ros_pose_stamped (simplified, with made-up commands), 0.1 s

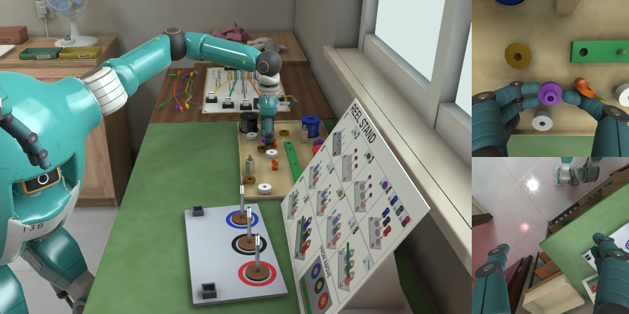R 379 -223 280, 0 0 -100, 0 100 0, 126, tips 0 -75 146, 12 74 147, -12 74 147. L 373 598 5, 0 0 -100, 52 -86 0, 29, tips 0 25 129, 12 -21 130, -12 -22 130. Base. Camera 1009 -551 628, -49 74 -46, 84 54 -2
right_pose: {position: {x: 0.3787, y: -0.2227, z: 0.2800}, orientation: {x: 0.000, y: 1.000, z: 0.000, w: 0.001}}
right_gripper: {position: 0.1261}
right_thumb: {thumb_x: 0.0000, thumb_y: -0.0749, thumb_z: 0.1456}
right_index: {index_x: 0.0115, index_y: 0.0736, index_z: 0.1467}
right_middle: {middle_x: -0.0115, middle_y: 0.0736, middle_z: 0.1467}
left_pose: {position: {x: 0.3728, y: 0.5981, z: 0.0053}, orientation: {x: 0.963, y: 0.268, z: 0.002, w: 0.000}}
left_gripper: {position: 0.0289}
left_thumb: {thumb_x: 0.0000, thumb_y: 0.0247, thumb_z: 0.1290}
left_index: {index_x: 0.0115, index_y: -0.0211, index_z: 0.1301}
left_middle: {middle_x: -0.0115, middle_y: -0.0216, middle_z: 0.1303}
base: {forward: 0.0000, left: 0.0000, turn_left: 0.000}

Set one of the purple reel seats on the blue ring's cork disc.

left_pose: {position: {x: 0.3728, y: 0.5981, z: 0.0063}, orientation: {x: 0.963, y: 0.268, z: 0.002, w: 0.000}}
left_gripper: {position: 0.0135}
left_thumb: {thumb_x: 0.0000, thumb_y: 0.0197, thumb_z: 0.1280}
left_index: {index_x: 0.0115, index_y: -0.0181, index_z: 0.1291}
left_middle: {middle_x: -0.0115, middle_y: -0.0176, middle_z: 0.1293}
base: {forward: -0.0001, left: 0.0000, turn_left: 0.000}
